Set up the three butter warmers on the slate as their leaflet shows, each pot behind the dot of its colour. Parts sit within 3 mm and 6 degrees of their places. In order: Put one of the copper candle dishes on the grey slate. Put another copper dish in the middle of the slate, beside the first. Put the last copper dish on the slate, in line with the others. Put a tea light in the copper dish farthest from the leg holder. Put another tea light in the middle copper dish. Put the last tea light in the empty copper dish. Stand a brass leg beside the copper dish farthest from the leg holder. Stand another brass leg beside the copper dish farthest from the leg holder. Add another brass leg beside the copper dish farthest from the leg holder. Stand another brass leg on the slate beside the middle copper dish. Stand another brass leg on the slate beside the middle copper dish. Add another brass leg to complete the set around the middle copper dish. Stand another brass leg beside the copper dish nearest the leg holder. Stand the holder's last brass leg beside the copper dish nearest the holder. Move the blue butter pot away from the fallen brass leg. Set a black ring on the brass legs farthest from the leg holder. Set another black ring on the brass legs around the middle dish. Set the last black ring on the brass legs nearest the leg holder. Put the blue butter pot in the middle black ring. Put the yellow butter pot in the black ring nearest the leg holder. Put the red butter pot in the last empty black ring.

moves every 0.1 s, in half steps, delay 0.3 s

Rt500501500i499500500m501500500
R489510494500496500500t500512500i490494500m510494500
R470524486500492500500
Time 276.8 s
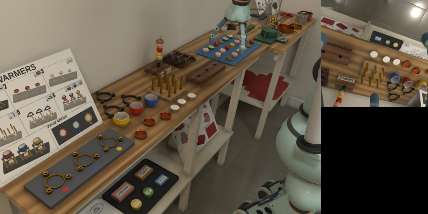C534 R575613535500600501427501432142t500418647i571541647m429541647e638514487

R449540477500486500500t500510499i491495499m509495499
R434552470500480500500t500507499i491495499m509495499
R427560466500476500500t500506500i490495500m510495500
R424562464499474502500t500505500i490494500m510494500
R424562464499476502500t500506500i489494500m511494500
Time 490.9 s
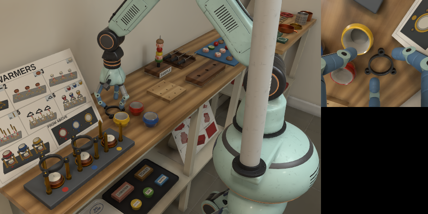C534 R464662498500600500419500559060t500462646i532519647m467519646e523538480

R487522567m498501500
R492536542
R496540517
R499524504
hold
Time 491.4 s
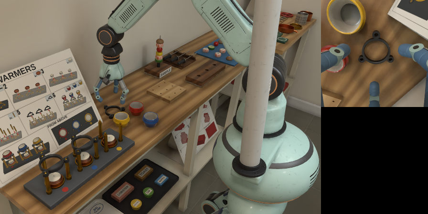C534 R462664511500600500419500559080t500451646i542524647m459524646e521543486

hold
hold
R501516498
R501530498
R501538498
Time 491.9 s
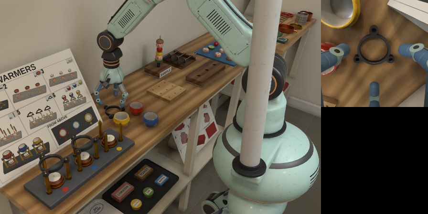C534 R462669513500600500419500559081t500451646i542524647m458524647e518546488

R500536500
R500534500
R500530500
R500520500
R500506500
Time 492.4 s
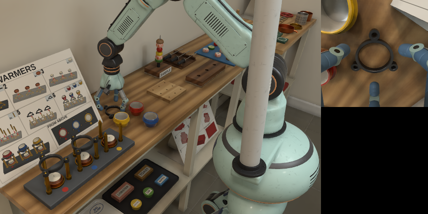C534 R462677513500600500419500559081t500451646i542524647m458524646e515550489

hold
Ri500501500
Rt500506500i495497500m505498500
Rt500511500i491495500
Rt500505500i496498500
Rt500505500i496498500m504498500
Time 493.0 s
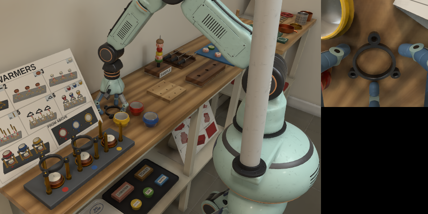C534 R462680513500600500419500559081t500451646i542524646m458524646e514553490

Ri496498500m504497500
hold
Rm504497500
Rt500503499i496498499
Rt500508498i491495498m509495498
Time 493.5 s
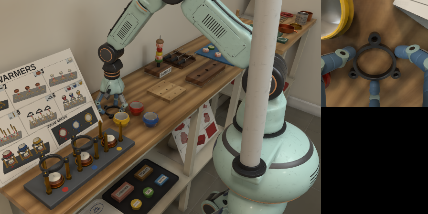C534 R462680513500600500419500559067t500461647i537521647m463522646e514553490

Rt500512497i486492496m514492496
R503498500m515492496
R505476504t500510498m514492497
R507448503t500509498m513492497
R508428478i488494497m511493497
R507424447t500508498i489494498m511494498
R506434423m510494498
